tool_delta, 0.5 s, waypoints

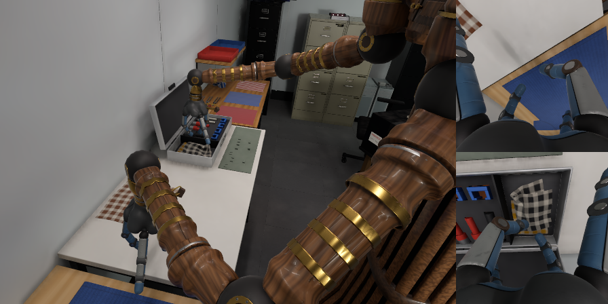R -129 678 1269, -1 100 0, -86 -1 -50, 26, tips 0 -22 179, 144 0 159, 0 23 179, -146 0 157. L -183 675 543, 0 100 0, 100 0 0, 50, tips 0 35 179, 146 0 157, 0 -34 179, -143 0 160. Base. Camera 1640, 3 53 85, 100 -6 0

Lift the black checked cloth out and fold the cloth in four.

R502497498500501494501t500500500i502500498m500500500r501500501 L500500500500500500501t500500500i499500500m500501500r496500496 B500500500
